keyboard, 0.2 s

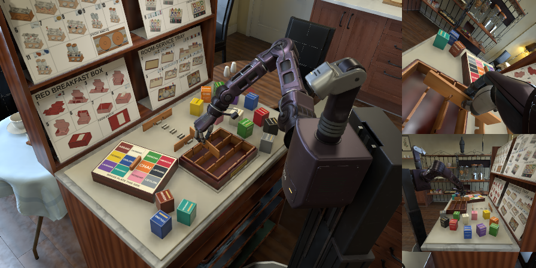R 38 867 1005, -1 100 1, -83 0 -55, 0, tips 12 32 104, 21 44 106, 4 45 105, -8 35 47, -18 35 43. Base. Camera 994, 2 64 77, 100 -3 0

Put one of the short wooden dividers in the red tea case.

> d17 f7 s23 q9 x1
